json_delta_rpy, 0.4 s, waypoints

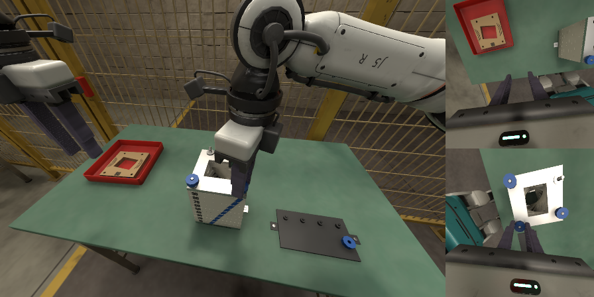R 343 -35 205, 0 0 -100, 88 -47 0, 28. L 388 307 262, 0 0 -100, -14 -99 0, 46. Base. Head 1 41. Camera 154 2 473, 76 1 -65, 2 -100 0

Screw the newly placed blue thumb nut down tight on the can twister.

{"right": {"position": {"x": 1.1, "y": -0.6, "z": -1.1}, "rotation": {"roll": 0.2, "pitch": -0.2, "yaw": -52.8}, "grip": 0.11}, "left": {"position": {"x": 0.3, "y": 0.0, "z": 0.1}}}
